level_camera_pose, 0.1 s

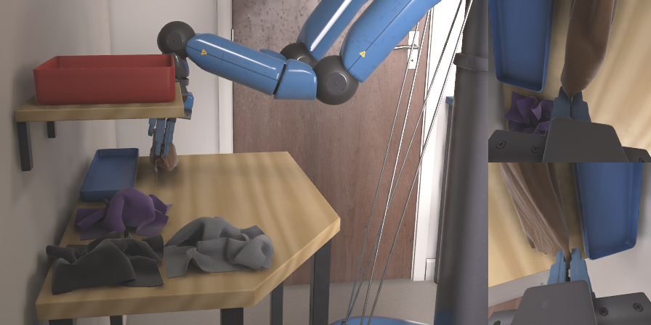R -220 324 1473, -23 97 -3, -96 -23 -13, 8. L -170 307 1225, -17 99 -2, 98 17 13, 6. Base. Camera 402, 0 27 96, 100 0 0
R445581618477597497404477487008 L458577556483599498598517513006 B500500500

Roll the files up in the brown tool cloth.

R446584618476597496404476487008 L458577556483598498598517513004
